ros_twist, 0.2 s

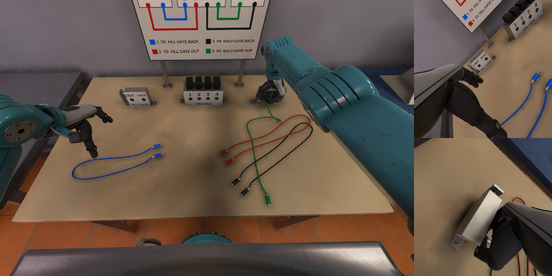R 648 -240 32, 5 42 -91, -11 -90 -42, 0, tips 16 36 105, 19 56 108, 6 45 62. L 420 293 132, 0 0 -100, -100 0 0, 96, tips 15 12 123, 21 -106 124, 4 -106 125. Base. Head -1 56. Camera 141 -2 522, 56 -1 -83, -2 -100 0

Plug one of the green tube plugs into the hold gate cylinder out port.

right_twist: {linear: {x: 0.000, y: -0.002, z: 0.000}, angular: {x: 0.00, y: 0.02, z: -0.01}}
right_gripper: {position: 0.000}
right_thumb: {thumb_x: 0.000, thumb_y: 0.000, thumb_z: 0.000}
right_index: {index_x: 0.000, index_y: 0.000, index_z: 0.000}
right_middle: {middle_x: 0.000, middle_y: 0.000, middle_z: 0.000}
left_twist: {linear: {x: 0.000, y: 0.000, z: 0.000}, angular: {x: 0.00, y: 0.00, z: 0.00}}
left_gripper: {position: 0.096}
left_thumb: {thumb_x: 0.000, thumb_y: 0.000, thumb_z: 0.000}
left_index: {index_x: 0.000, index_y: 0.000, index_z: 0.000}
left_middle: {middle_x: 0.000, middle_y: 0.000, middle_z: 0.000}
cmd_vel: {linear: {x: 0.000, y: 0.000}, angular: {z: 0.00}}
head: {pan: 0.00, tilt: 0.00}
